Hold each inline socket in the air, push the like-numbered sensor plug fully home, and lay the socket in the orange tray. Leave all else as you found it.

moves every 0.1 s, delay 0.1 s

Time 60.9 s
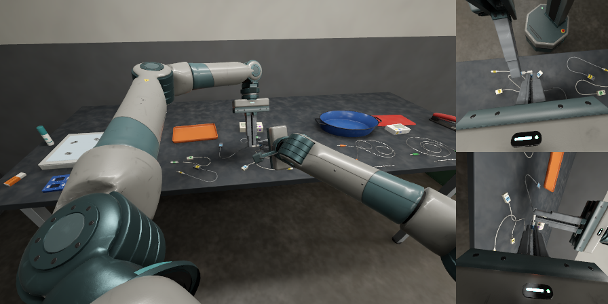C539 R533611400485553583486415552007e596573276 L524613400506590456402498483005e450546380

L512497500
L510497500501499497500
hold
L507497499
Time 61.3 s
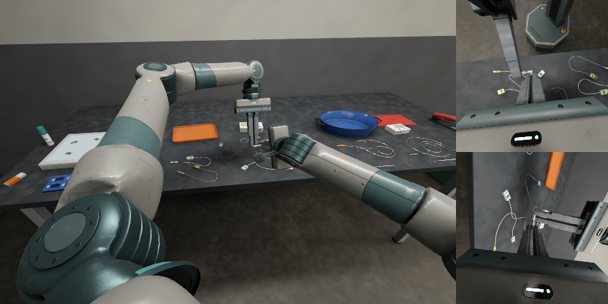C539 R534611400487553584486415552007e596573276 L525613401506590456401499484005e452546380

hold
L502497498500499499500
L498497498500498501500
L494497497500498502500
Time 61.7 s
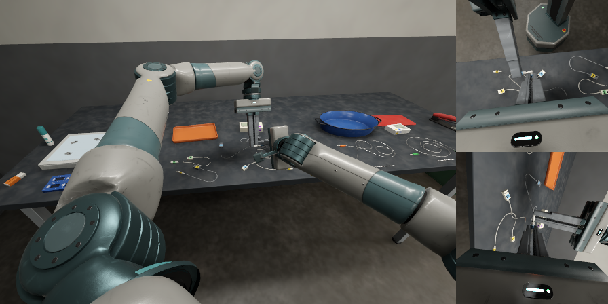C539 R534610400486553584487415552007e596573276 L525613401506590456401498483005e451546380

L492497497500498503500
L493497497
hold
hold
